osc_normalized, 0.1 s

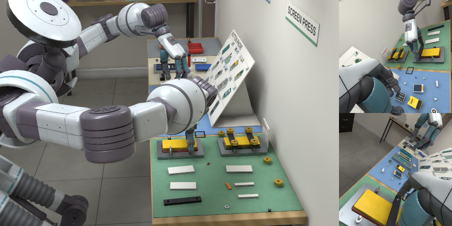R 628 -50 51, -1 0 -100, -6 100 0, 73, tips 21 -6 154, 21 121 155, 9 55 79. L 571 240 161, 0 0 -100, -75 66 0, 33, tips 21 -31 153, 34 -84 155, 9 -85 155. Camera 593 -1417 838, -2 89 -45, 100 1 -2

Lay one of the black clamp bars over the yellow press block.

[-0.005, 0.002, -0.007, 0.000, 0.000, 0.000, 0.01, -0.006, -0.056, -0.006, -0.006, 0.063, -0.006, 0.000, 0.000, 0.000, 0.000, 0.000, 0.000, 0.000, 0.000, 0.000, 0.44, 0.000, 0.000, 0.000, 0.000, 0.000, 0.000, 0.000, 0.000, 0.000]
